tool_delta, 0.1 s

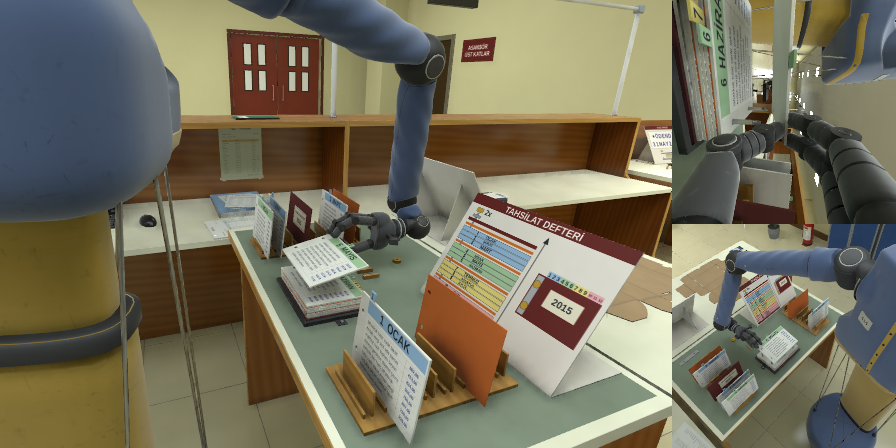R 11 407 1071, -92 0 -38, 1 -100 0, 0, tips 0 -10 176, 15 10 177, -15 11 179. Base. Camera 1333, 1 33 94, 100 -3 0

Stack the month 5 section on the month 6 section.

R503501502500500500501t500521489i500482491m500479490
